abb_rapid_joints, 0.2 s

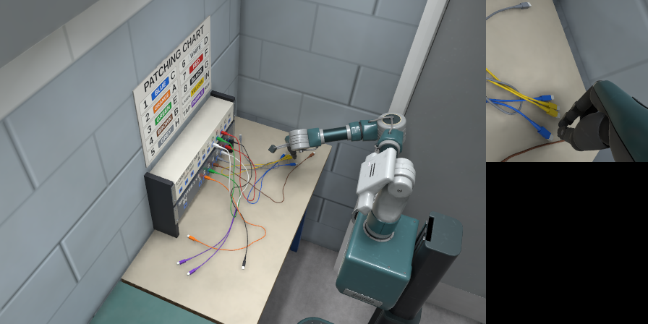R joints 100 89 -115 112 -135 83 -99, 411 -511 51, -20 -15 -97, 57 -82 1, 0, tips 14 41 125, 17 52 126, 7 44 65, -10 42 58, -22 41 53. Torso joints 626. Base. Camera 146 774 1345, 25 -65 -72, -92 -39 4
MoveAbsJ [100.1,89.4,-114.8,111.9,-135.4,83.4,-99.0], vmax, fine, tool0;
g_MoveTo 0.0;
Set_thumb [13.7,40.8,124.6];
Set_index [16.9,51.7,125.7];
Set_middle [6.5,44.0,64.9];
Set_ring [-9.9,42.4,57.9];
Set_little [-21.7,40.5,52.7];
Set_torso [626.0];
Set_base [0.0,0.0,0.0];

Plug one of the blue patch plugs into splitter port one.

MoveAbsJ [99.7,89.2,-114.9,111.6,-135.2,82.8,-99.4], vmax, fine, tool0;
g_MoveTo 1.9;
Set_thumb [14.7,31.8,123.6];
Set_index [15.9,61.7,125.7];
Set_middle [6.5,43.0,71.9];
Set_ring [-9.9,42.4,61.9];
Set_little [-20.7,39.5,57.7];
Set_base [0.1,0.0,0.0];
